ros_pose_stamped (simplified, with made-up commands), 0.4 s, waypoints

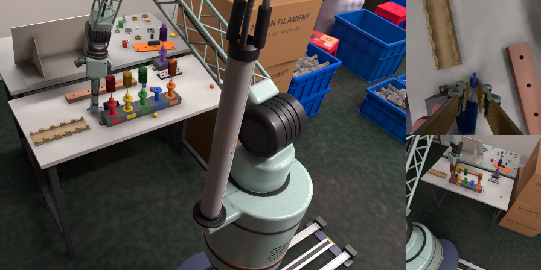R 856 174 799, -6 15 -99, 93 -35 -12, 18. Base. Camera -435 635 1858, 56 -49 -67, -57 -81 11
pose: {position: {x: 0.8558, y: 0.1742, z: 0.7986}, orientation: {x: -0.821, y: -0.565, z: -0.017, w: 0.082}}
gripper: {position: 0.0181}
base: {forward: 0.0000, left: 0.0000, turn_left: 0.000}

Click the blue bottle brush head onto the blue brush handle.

pose: {position: {x: 0.8632, y: 0.1491, z: 0.9428}, orientation: {x: -0.744, y: -0.660, z: 0.022, w: -0.105}}
gripper: {position: 0.0000}
base: {forward: 0.0001, left: -0.0001, turn_left: 0.000}
